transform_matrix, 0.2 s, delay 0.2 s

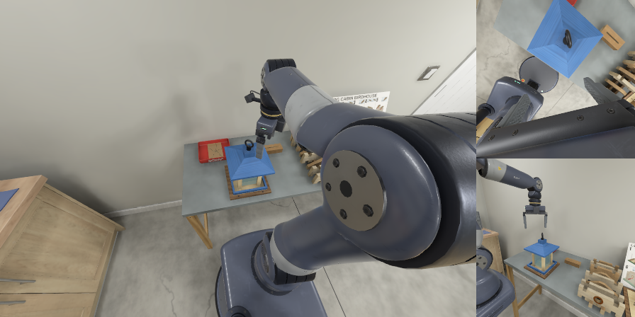R 379 -38 370, 0 0 -100, 78 -63 0, 110. Base. Head -12 50. Camera 15 137 756, 63 -13 -77, -21 -98 0
matrix: 0.631 0.776 0.000 0.379 0.776 -0.631 -0.004 -0.038 -0.003 0.003 -1.000 0.370; gripper: 0.110
base: 0.000 0.000 0.000
head: -0.209 0.873

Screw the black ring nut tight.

matrix: 0.631 0.776 -0.005 0.377 0.776 -0.631 -0.004 -0.038 -0.006 -0.001 -1.000 0.371
base: 0.000 0.000 -0.001
head: -0.210 0.871
